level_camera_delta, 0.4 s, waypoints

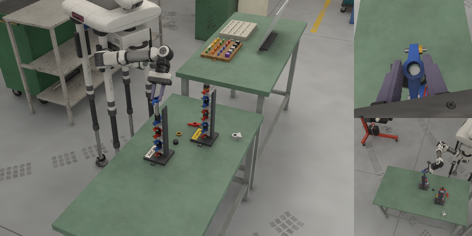R -117 989 1564, -21 71 -68, -96 0 30, 29. Base. Camera 1354, -1 58 82, 100 2 0

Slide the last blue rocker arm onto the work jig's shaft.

R500535500500500500471 B500500500
